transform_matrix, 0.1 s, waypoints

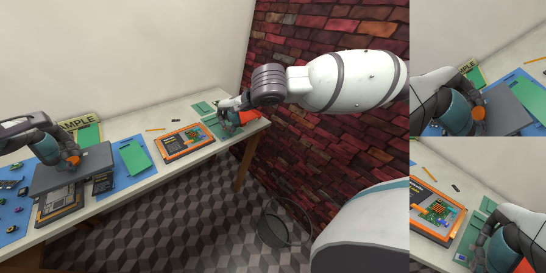R 576 -353 42, 0 0 -100, 100 -5 0, 0, tips 24 47 133, 28 68 135, 9 54 80. L 629 143 118, 2 -3 -100, -100 0 -2, 28, tips 21 -34 153, 33 -82 154, 9 -83 154. Base. Camera 248 -44 428, 60 -38 -70, -53 -85 0
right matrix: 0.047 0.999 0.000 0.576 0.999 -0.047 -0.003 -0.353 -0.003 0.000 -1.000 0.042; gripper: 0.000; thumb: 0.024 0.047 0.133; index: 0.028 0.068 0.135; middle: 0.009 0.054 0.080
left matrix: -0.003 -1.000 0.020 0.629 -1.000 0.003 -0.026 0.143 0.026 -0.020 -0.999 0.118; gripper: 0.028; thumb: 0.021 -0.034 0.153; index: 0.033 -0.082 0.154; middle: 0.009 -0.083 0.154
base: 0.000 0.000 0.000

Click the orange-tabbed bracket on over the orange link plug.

right matrix: 0.030 1.000 -0.003 0.592 1.000 -0.030 -0.003 -0.281 -0.003 -0.002 -1.000 0.043; thumb: 0.025 0.052 0.131; index: 0.028 0.063 0.133; middle: 0.009 0.055 0.079
left matrix: -0.004 -1.000 0.019 0.629 -1.000 0.003 -0.027 0.143 0.027 -0.019 -0.999 0.118; gripper: 0.012; thumb: 0.021 -0.044 0.151; index: 0.033 -0.078 0.153; middle: 0.009 -0.078 0.152
